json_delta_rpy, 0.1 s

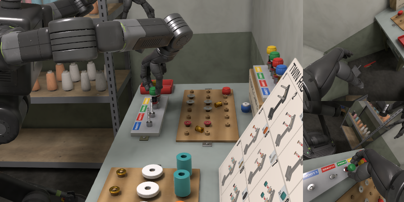R 470 -202 81, -1 3 -100, -43 90 3, 30, tips 16 25 124, 24 70 125, 7 70 126, -10 43 56, -22 42 51. L 469 252 196, 0 0 -100, -100 0 0, 96, tips 15 12 123, 21 -106 124, 4 -106 125, -13 -107 122, -28 -104 102. Base. Camera 362 -1309 508, 8 92 -39, 99 -12 -7

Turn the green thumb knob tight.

{"right": {"position": {"x": 0.1, "y": 0.3, "z": 0.4}, "rotation": {"roll": 0.2, "pitch": 0.0, "yaw": 12.0}, "grip": 0.33, "ring": {"ring_x": 0.0, "ring_y": -0.2, "ring_z": 2.7}, "little": {"little_x": 0.5, "little_y": -1.1, "little_z": 1.1}}}
